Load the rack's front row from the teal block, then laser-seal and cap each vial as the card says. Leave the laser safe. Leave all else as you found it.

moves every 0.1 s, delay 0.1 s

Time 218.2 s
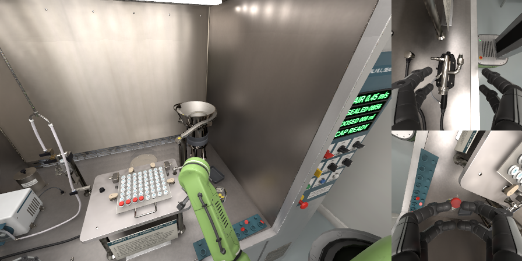C531 R495642355506592539424479562014t518484631i518514631m482507628r482491628e526623277 L363673295547586517535500406094t519555646i518445647m482445646r482555646e402611248 E479531

R448493509494500499500
R448497510492500499500
R449499511492500498500
R448499511492500498500
R450501510492500499500
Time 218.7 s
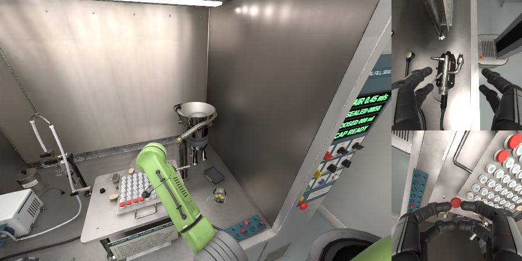C531 R467641360512596525424492565014t518484631i518514631m482507628r482491628e506608294 L363675295547586517535500406094t519555646i518445647m482445646r482555646e402612247 E479531

R459508509494500499500
R470515507496500500500
R485512503498500501500
R497506500
hold
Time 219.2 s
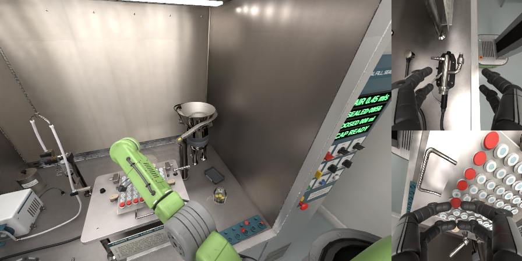C531 R450646364515598515425501566014t518484631i518514631m482507628r482491628e496602301 L364675294547586517535500406094t519555646i518445647m482445646r482555646e403612247 E479531

hold
hold
hold
R501500500
hold
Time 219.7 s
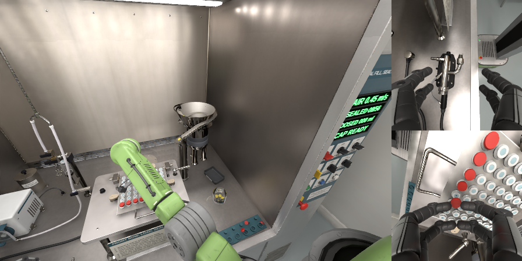C531 R450646364514598516425500566014t518484631i518514631m482507628r482491628e495603301 L364675295547586517535500406094t519555646i518445647m482445646r482555646e402612247 E479531

R502504499
R502513500
R502516500e500512502
R501510500e500509501
R501505499e500504501
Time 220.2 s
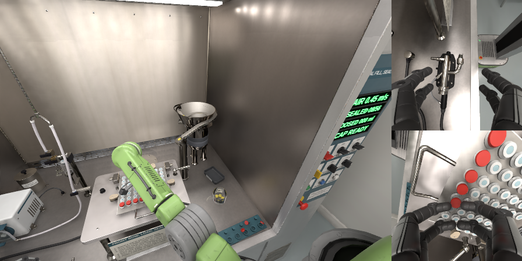C531 R450651364514598516425500566014t518484631i518514631m482507628r482491628e496606301 L364674295547586517535500406094t519555646i518445647m482445646r482555646e402612247 E479531

R501503499e500502501
R502505499e499504501 Le499499501
R502506499
R502506499
hold
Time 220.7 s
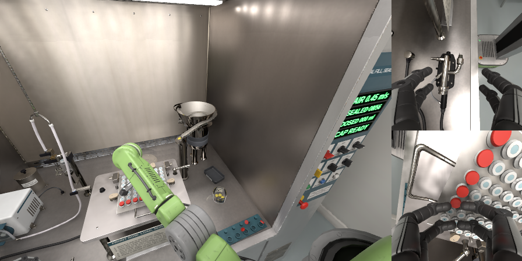C531 R449651365513598516425499566014t518484630i518514631m482507628r482491628e495606302 L363673295547586518535500406094t519555646i518445647m482445646r482555646e402611248 E479531

R501502500
R501496499
R502493499
R502494499
R502497499
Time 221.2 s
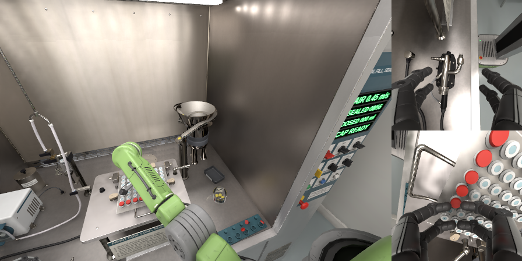C531 R450650364513598516425500566014t518484631i518514631m482507628r482491628e496605301 L364673295547586517535500406094t519555646i518445647m482445646r482555646e402611247 E479531

hold
hold
hold
hold
hold
R502499499
